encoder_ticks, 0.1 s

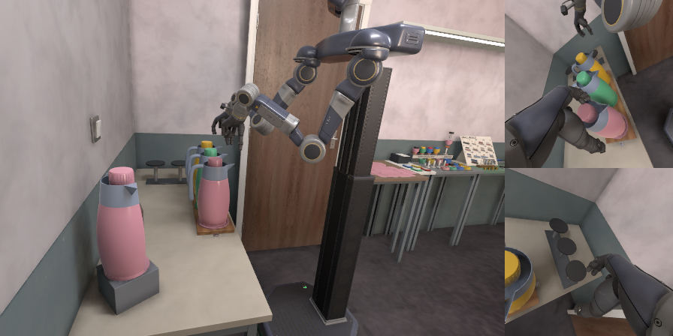R joints 17 38 56 83 -16 -72 -26, 404 -602 350, 0 1 -100, 65 -76 -1, 68, tips 15 5 124, 24 89 125, 6 88 125, -10 40 66, -21 39 60. L joints -31 28 6 92 25 -95 -44, 427 -73 398, 1 0 -100, -22 97 0, 90, tips 15 6 124, 24 -100 125, 6 -99 125, -10 -40 66, -21 -39 60. Torso joints 829. Base. Camera 668 1004 635, -28 -92 -29, -96 27 8
2245,2482,2681,2995,1870,1234,1754,68,15,5,124,24,89,125,6,88,125,-10,40,66,-21,39,60,1693,2370,2114,3100,2334,967,1551,90,15,6,124,24,-100,125,6,-99,125,-10,-40,66,-21,-39,60,829,0,0,2048

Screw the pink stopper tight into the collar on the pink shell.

done
